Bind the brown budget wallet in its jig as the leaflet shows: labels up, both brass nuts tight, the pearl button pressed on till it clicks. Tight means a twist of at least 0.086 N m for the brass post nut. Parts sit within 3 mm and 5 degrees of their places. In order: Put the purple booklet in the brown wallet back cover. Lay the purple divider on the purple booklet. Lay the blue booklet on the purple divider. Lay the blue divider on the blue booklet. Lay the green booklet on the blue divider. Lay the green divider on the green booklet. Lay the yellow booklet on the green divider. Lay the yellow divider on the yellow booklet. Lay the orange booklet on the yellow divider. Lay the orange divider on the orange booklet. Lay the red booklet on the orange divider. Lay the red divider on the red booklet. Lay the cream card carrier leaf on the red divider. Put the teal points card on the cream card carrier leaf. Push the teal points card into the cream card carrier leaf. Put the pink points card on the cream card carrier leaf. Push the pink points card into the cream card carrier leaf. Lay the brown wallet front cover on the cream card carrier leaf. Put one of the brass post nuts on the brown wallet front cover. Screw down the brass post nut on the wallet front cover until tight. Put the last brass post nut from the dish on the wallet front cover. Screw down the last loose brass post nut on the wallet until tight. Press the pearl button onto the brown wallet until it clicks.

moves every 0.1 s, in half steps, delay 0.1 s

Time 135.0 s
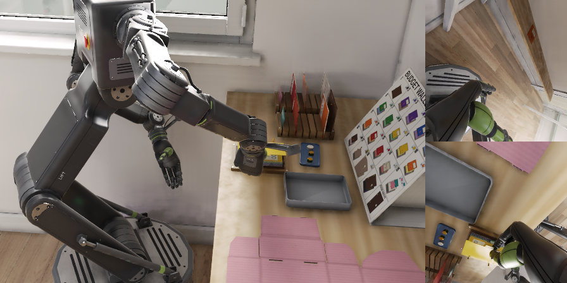C530 R545686556522525594483596478000t515540624i517552625m506545563r490543556l478542551e485605486 L478748621503507400445417492096t515512623i521394624m504394625r487393622l472396602e397684663

R502498538
R502500542499500503500
R501498540499500503500
R500498532
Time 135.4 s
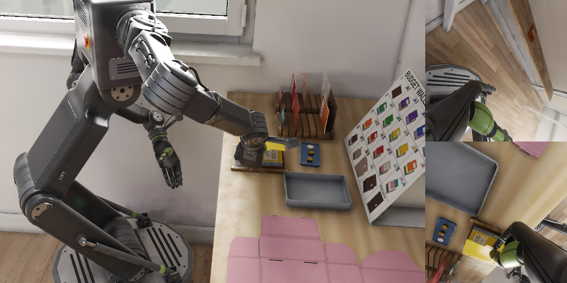C530 R545686564522526594482596477000t515540624i517552625m506545563r489543556l478542551e489606487 L478748621503507400445417492096t515512623i521394624m504394625r487393622l472396602e397684663

R501498523498500501500
R502502514
R500506506
R499506503
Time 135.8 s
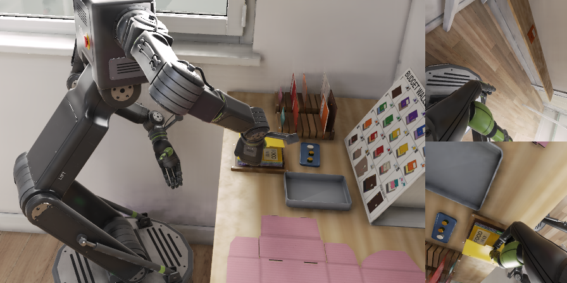C530 R545687568522527594482595477000t515540624i517552625m506545563r489543556l478542551e492606488 L478748621503507400445417492096t515512623i521394624m504394625r487393622l472396602e397684663

R501506502
R501506502
R501506502
R499506503
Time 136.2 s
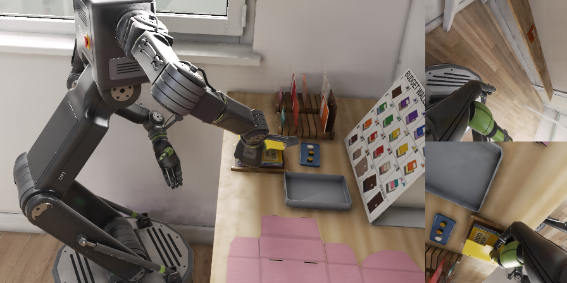C530 R545689568522527594481595477000t515540624i517552625m506545563r489543556l478542551e494607488 L478748621503507400445417492096t515512623i521394624m504394625r487393622l472396602e397684663

R500506504
R500506504
R500506504
R501504504
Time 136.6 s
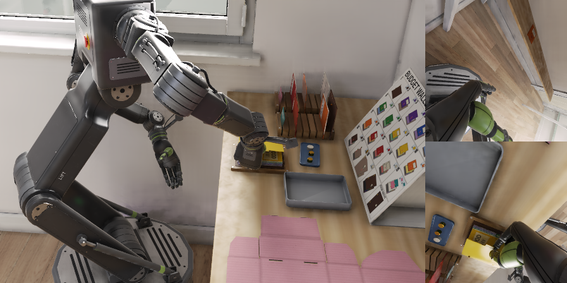C530 R545690568522527594482595477000t516540624i517552625m506545563r489543556l478542551e494607489 L478748621503507400445417492096t515512623i521394624m504394625r487393622l472396602e397684663

hold
hold
hold
R499506503
R499512503
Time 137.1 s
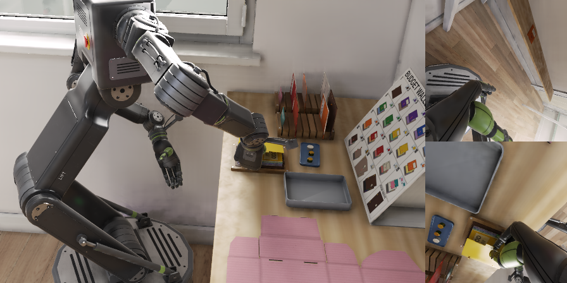C530 R545691568522527594482595477000t516540624i517552625m506545563r489543556l478542551e495607489 L478748621503507400445417492096t515512623i521394624m504394625r487393622l472396602e397684663

R501514504498500501500
R501512504
R501506504
hold
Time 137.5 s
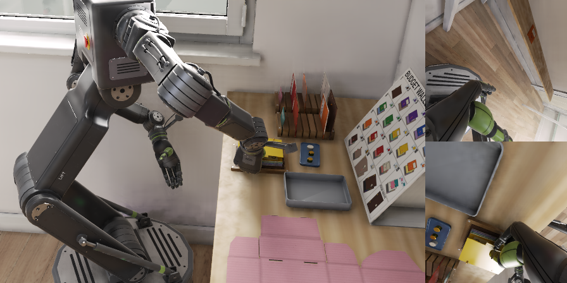C530 R545694568522528594481595476000t516541624i516552625m506545563r489543556l478542551e497608490 L478748621503507400445417492096t515512623i521394624m504394625r487393622l472396602e397684663

hold
R500498504494500500500t501507498i501492497
R501498502487500501500t500502499i500497499
R500498500479500502500t500499500i500501500
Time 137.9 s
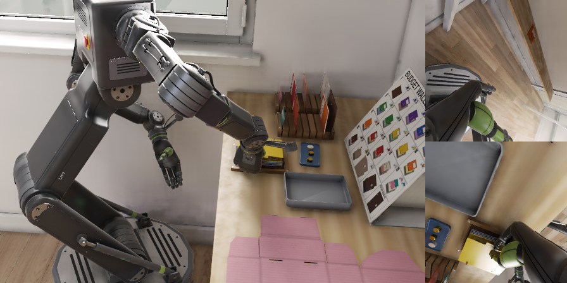C530 R545694568522532592481594472000t515541624i516553626m506545563r489543556l478542551e497608490 L478748621503507400445417492096t515512623i521394624m504394625r487393622l472396602e397684663

R499496496470500501500t500497500i499503500
R499494492466500501500t501497500i500503500
R501490487464500502500
R500484485463498500500t501500500
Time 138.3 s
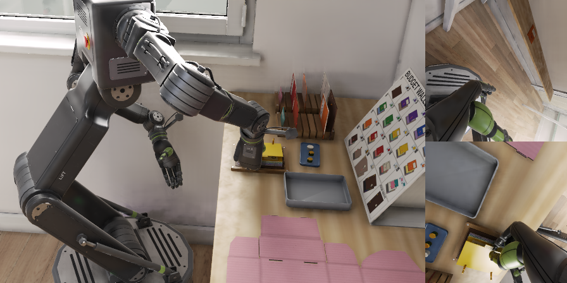C530 R545694566521550584480586454000t516538624i516555626m506545563r489543556l478542551e498608490 L478748622503507400445417492096t515512623i521394624m504394625r487393622l472396602e397684663

R503474486465496499500t500501500
R506460493472490494500t499500500i500501500m500499503r500499502l501499502
R507448501477482492500m500500504r501497504l500499503
R510442509481476490500t499499500m500499508r501498507l501498506
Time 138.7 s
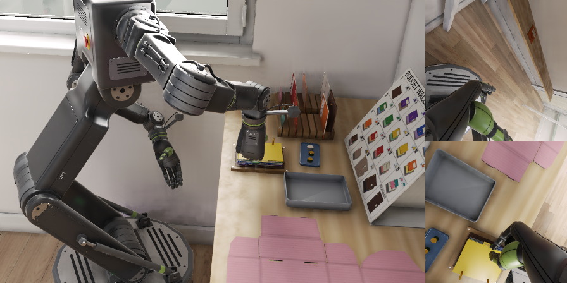C530 R546686563517569570488573432000t515538624i516556626m506544565r490542558l478541552e499608491 L478748621503507400445417492096t515512623i521394624m504394625r487393622l472396602e397684663

R516438517484470487500r500500504l500500504
R523440525486468486500t500499500m500501504r500500503l501500502
R530444531488468486500m500500502r500500502l500500502
R535450538488468487500m500500502r500499503
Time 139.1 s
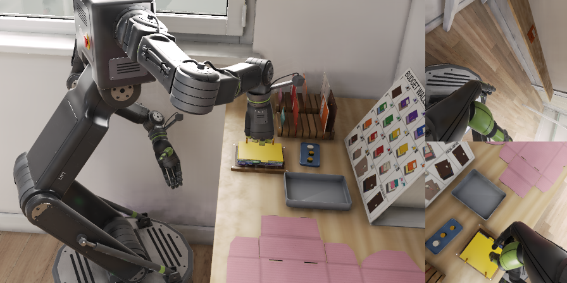C530 R550675566510574566508565425000t515537624i516557626m506544571r490541563l478540556e501608492 L478748621503507400445417492096t515512623i521394624m504394625r487393622l472396602e397684663

R538454541486468486500m500499503r500500502
R542462546486470486500m500500502r500500502l500500502
R543468547486470486500l501500501e554502539 Le499500498
R545472549486468486500l501500501
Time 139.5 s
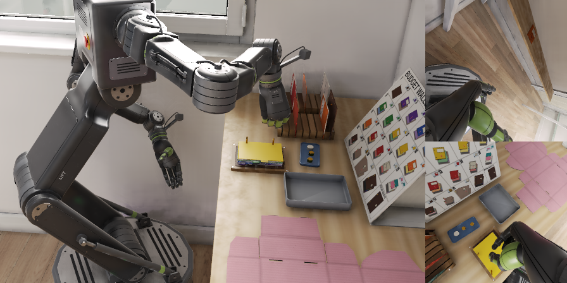C530 R558667574503580560532556424000t515536624i516557626m506544574r490540565l478540558e512610498 L478748621503507400445417492096t515512623i521394624m504394625r487393622l472396602e397684663

R545476549486468486500l501499501
R546482550488470486500
R547486552488470486500
R547490552486468486500
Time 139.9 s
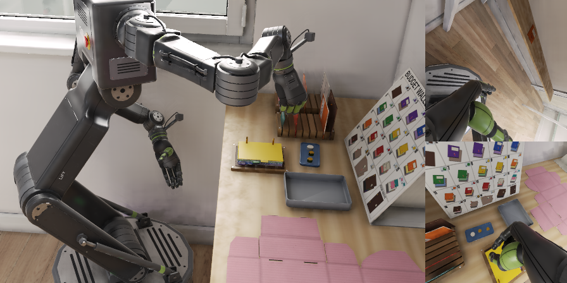C530 R568662584498586551555544429000t515536624i516557626m506544574r490540566l479539560e523610507 L478748621503507400446416492096t515512623i521394624m504394625r487393622l472396602e397684663

R547492552486468486500
R546494550488470486500
R546498550488470486500
R546502550488470486500e530496548
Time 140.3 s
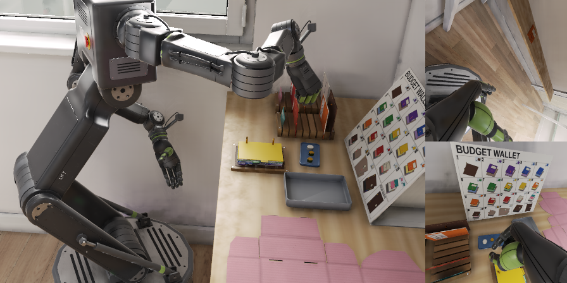C530 R579662595495591541574531441000t515536624i516557626m506544574r490540566l479539560e532611518 L478748622503507400446416492096t515512623i521394624m504394625r487393622l472396602e397684663

R546504550487468484500
R544506551487468484500
R544510551488470486500
R544514549488470486500
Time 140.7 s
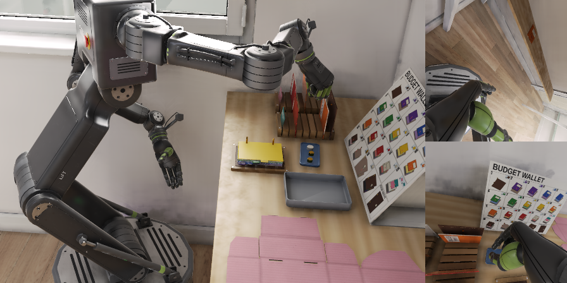C530 R589663605496595531589517459000t515536624i516557626m506544574r490540566l479539560e539611529 L478748622503507400446416492096t515512623i521394624m504394625r487393622l472396602e397684663

R543516547488470486500
R538518545488470486500
R534520540488474487500
R525516529492480490500
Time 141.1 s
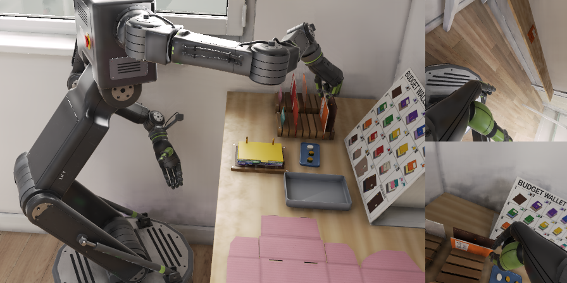C530 R599667615500598520598505479000t515536624i516557626m506544574r490540566l479539560e543612539 L478748622503507400446416492096t515512623i521394624m504394625r487393622l472396602e397684663

R515510520495488493500
R506504509499494496500
hold
hold
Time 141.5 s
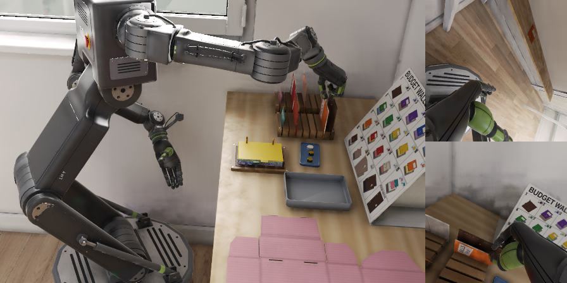C530 R602670618502599517599501487000t515536624i516557626m506544574r490540566l479539560e544613544 L478748622503507400446416492096t515512623i521394624m504394625r487393622l472396602e397684663

hold
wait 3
R496496500
hold
hold
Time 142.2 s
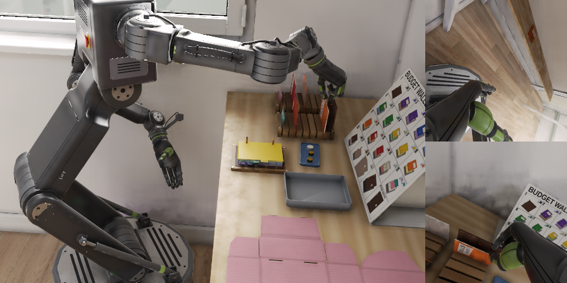C530 R602670618502598517599500487000t515536624i516557626m506544574r490540566l479539560e544613544 L478748622503507400446416492096t515512623i521394624m504394625r487393622l472396602e397684663

hold
R497506503
R498516505
R496520512
R499518518
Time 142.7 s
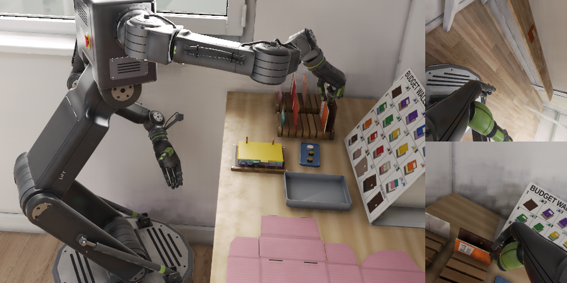C530 R602673619502598517599501487000t515536624i516557626m506544574r490540566l479539560e544615545 L478748622503507400446416492096t515512623i521394624m504394625r487393622l472396602e397684663

R499516520
R497514520
R497514520
R497514519
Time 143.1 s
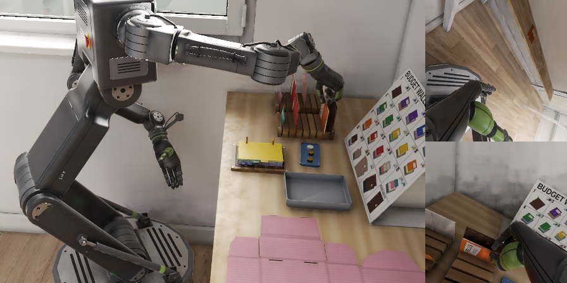C530 R602676623502598517599501487000t515536624i516557626m506544574r490540566l479539560e545616548 L478748622503507400446416492096t515512623i521394624m504394625r487393622l472396602e397684663

R494512513
R494510507i499501500
R493508503
R492504501i499502500
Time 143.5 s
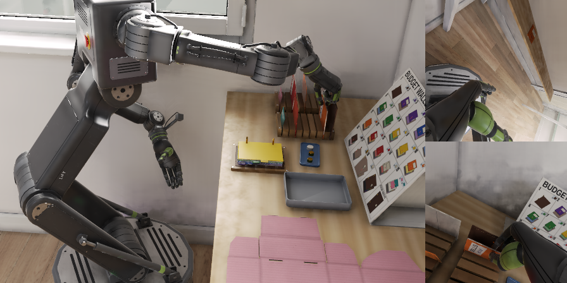C530 R601679625502598517599500487000t515536624i516556625m506544574r490540566l479539560e545618551 L478748622503507400446416492096t515512623i521394624m504394625r487393622l472396602e397684663

R494502500
hold
Ri500499500
Ri500499500
Rt500504500i501495500
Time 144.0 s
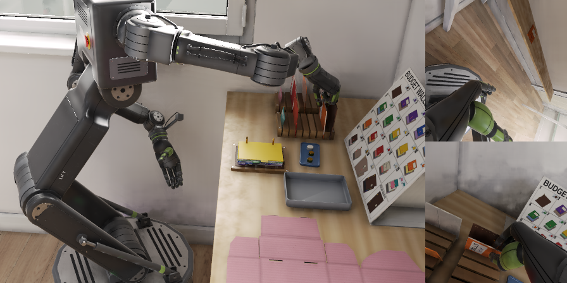C530 R600680625502598517599500487000t515536624i516557625m506544574r490540566l479539560e545618551 L478748622503507400446416492096t515512623i521394624m504394625r487393622l472396602e397684663

hold
Ri501495500
Ri500500499
Rt500504499i500494498
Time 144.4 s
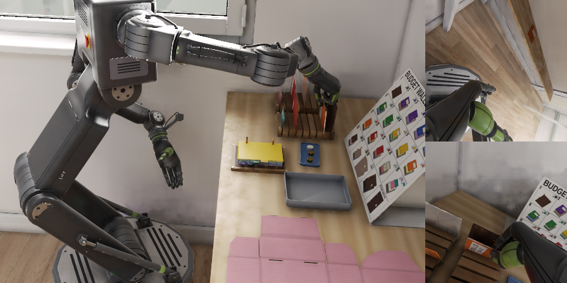C530 R600680625502598517599500487000t515539624i516555626m506544574r490540566l479539560e545618551 L478748622503507400446416492096t515512623i521394624m504394625r487393622l472396602e397684663

Rt501508497i502489496m500500497r500500497l500500498
Rt501512496i502486495l501500497
Rm500500497r500500497
R496496501t501512496i502487495m500500497r500500497l501501497
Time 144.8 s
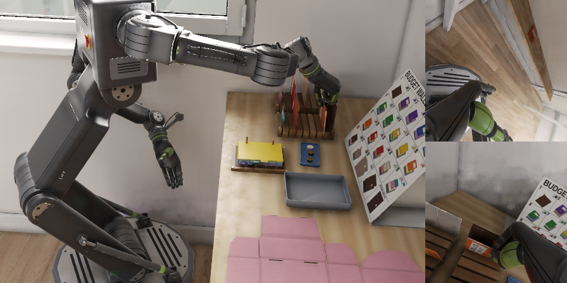C530 R601680625502598517599500487000t515540624i516553626m506544572r490540564l479539557e545618551 L478748622503507400446416492096t515512623i521394624m504394625r487393622l472396602e397684663

R496490501m500500497r500500497
R498482501m500500497r500500497l500500498
R498464501m500500497r500500497l500500498
R496450500
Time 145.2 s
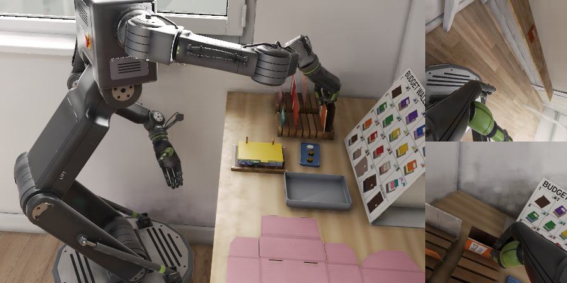C530 R601678626502598517599501487000t515540624i516554626m506544568r490540560l479539555e545618551 L478748622503507400446416492096t515512623i521394624m504394625r487393622l472396602e397684663

R497434499m500500497r500501497l500501498
R497422499
R493412492499504503500m500500497l500501498
R487416484499508507500m500501498r499501499
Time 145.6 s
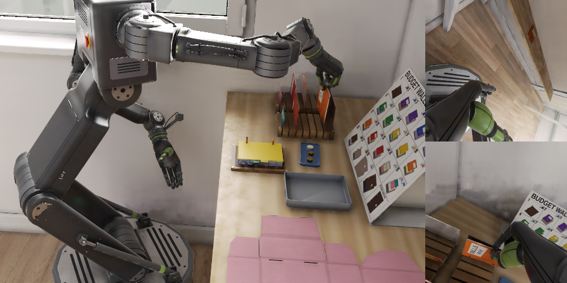C530 R600664625502598517599501486000t515541624i516553626m506544565r491541557l479540552e545612549 L478748622503507400446416492096t515512623i521394624m504394625r487393622l472396602e397684663

R481428475501514513500
R474446467502518516500
R469462461504524520500t502511496r500501499l500501499
R467474455503526523500
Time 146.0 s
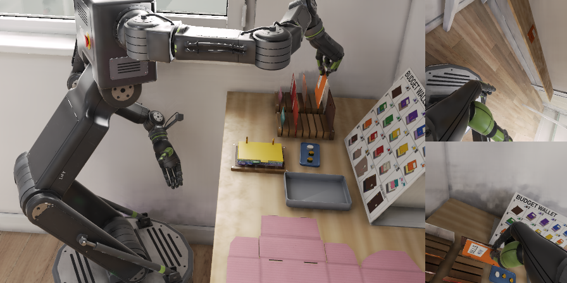C530 R596650619494598519596510475000t515541624i516553626m506545563r490542557l479541551e545605546 L478748622503507400446416492096t515512623i521394624m504394625r487393622l472396602e397684663

R466484453505528524500
R465490451508528525500
R463494450508528525500
R463496450507528523500
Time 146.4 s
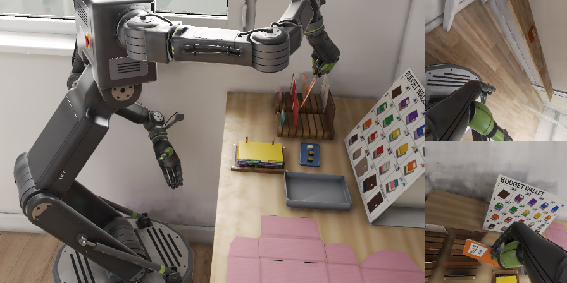C530 R588647609482595526586528457000t515541624i516553626m506545563r490542556l478542550e543604540 L478748622503507400446416492096t515512623i521394624m504394625r487393622l472396602e397684663

R464500452509528522500
R464502452511528522500e481502454
R463504450513528521500e475502448 Le500500500
R463504450515528520500
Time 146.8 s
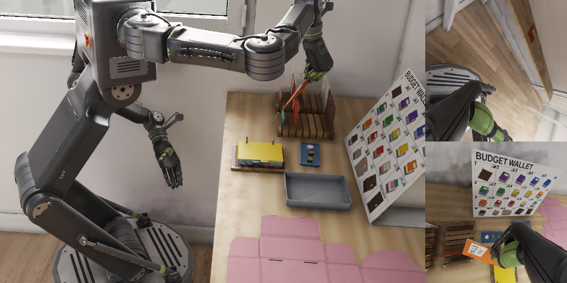C530 R579647598474588540566547442000t515541624i516553626m506545563r490542556l478542550e538604527 L478748621503507400446416493096t515512623i521394624m504394625r487393622l472396602e398683663

R463508450515526520500
R464506452516526517500
R461512451516528519500
R464514452516528517500
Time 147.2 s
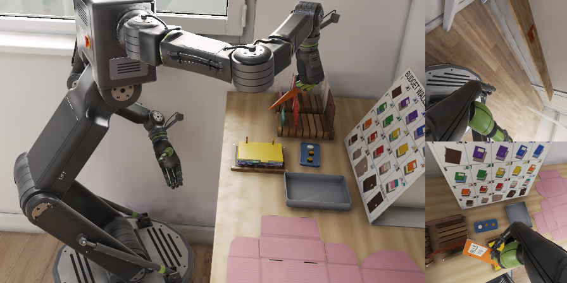C530 R572649588472579554549560437000t515541624i516553626m506545563r490542556l478542550e532606518 L478748621503507400446416492096t515512623i521394624m504394625r487393622l472396602e397684663

R464516452517528517500
R462518453519526516500
R462520453520526513500
R464522454520528511500
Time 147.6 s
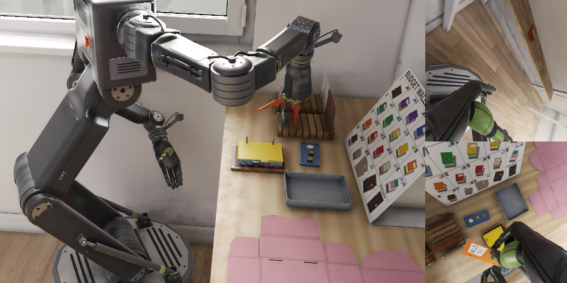C530 R563653577478566572525575439000t515541624i516553626m506545563r490542556l478542550e517609502 L478748621503507400446416492096t515512623i521394624m504394625r487393622l472396602e397684663

R465524456522528511500
R463528457522528511500
R465532456523528510500
R466532460523526508500
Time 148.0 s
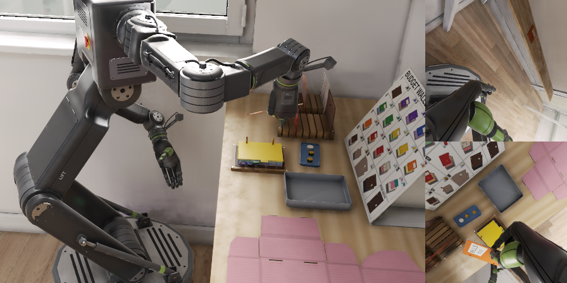C530 R557658569488553584509584447000t515541624i516553626m506545563r490542556l478542550e505608493 L478748621503507400445417492096t515512623i521394624m504394625r487393622l472396602e397684663

R467536461522526506500
R468540463522528506500e430488476
R471546464523528504500e434494481
R473550470522526502500
